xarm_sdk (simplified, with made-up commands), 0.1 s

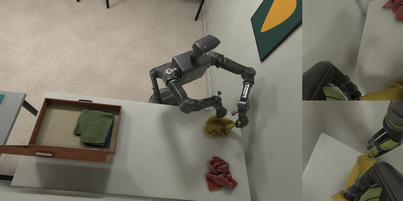R 455 85 103, 3 -3 -100, 77 64 0, 1, tips 16 36 125, 22 52 126, 4 52 124, -12 47 122, -27 49 110. L 609 173 100, 1 -2 -100, -100 -5 -1, 0, tips 15 -38 125, 21 -53 126, 7 -52 126, -12 -47 122, -28 -49 109. Base. Camera 639 -827 1516, -34 28 -90, 46 88 10
right.set_servo_cartesian([455.3, 85.0, 103.1, 179.8, 2.3, 130.1])
right.set_gripper_position(9)
right.move_thumb(16.0, 35.8, 124.9)
right.move_index(21.6, 51.8, 126.1)
right.move_middle(4.3, 51.8, 124.0)
right.move_ring(-12.5, 47.2, 121.8)
right.move_little(-27.4, 49.4, 109.6)
left.set_servo_cartesian([609.3, 172.6, 99.7, -179.2, -1.4, -87.4])
left.set_gripper_position(0)
left.move_thumb(14.9, -38.4, 124.8)
left.move_index(21.2, -53.0, 125.9)
left.move_middle(6.7, -51.7, 126.2)
left.move_ring(-12.4, -46.9, 121.8)
left.move_little(-27.6, -49.1, 108.7)
base.move(0.0, 0.0, 0.0)

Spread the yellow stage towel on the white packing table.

right.set_servo_cartesian([453.3, 68.3, 131.1, 179.9, 4.3, 132.6])
right.set_gripper_position(0)
right.move_thumb(19.7, 72.8, 106.6)
right.move_index(18.5, 28.8, 115.1)
right.move_middle(4.3, 45.9, 121.3)
right.move_ring(-12.4, 47.1, 121.9)
right.move_little(-27.3, 49.4, 109.6)
left.set_servo_cartesian([608.5, 164.9, 127.4, -178.1, -2.4, -86.4])
left.move_thumb(19.5, -74.9, 105.6)
left.move_index(19.1, -33.1, 115.9)
left.move_middle(4.6, -40.1, 119.8)
left.move_ring(-12.4, -47.1, 121.8)
left.move_little(-27.5, -49.6, 109.2)
base.move(-0.1, 0.1, 0.0)
